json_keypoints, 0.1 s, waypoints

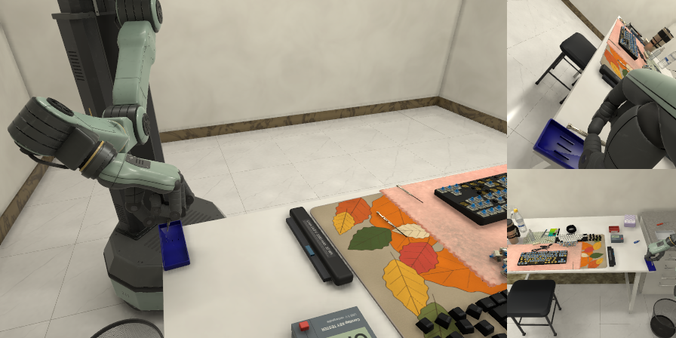R 543 -440 48, 14 0 -99, 69 72 10, 0, tips 22 48 128, 25 66 130, 8 54 76, -14 52 67. Camera 935 -766 432, -45 74 -49, 86 50 -4
{"arm": {"points": [525.7, -440.6, 166.9, 535.7, -447.3, 47.1, 549.5, -433.0, 49.1], "thumb": [22.5, 47.6, 127.8], "index": [24.8, 65.8, 130.1], "middle": [8.0, 54.0, 75.6], "ring": [-13.5, 52.1, 67.4]}}

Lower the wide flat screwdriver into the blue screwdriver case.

{"arm": {"points": [525.9, -440.5, 151.9, 535.7, -447.2, 32.1, 549.6, -432.9, 34.1], "thumb": [22.9, 50.7, 126.0], "index": [25.8, 60.6, 126.4], "middle": [8.1, 54.0, 75.5], "ring": [-13.5, 52.2, 67.4]}}
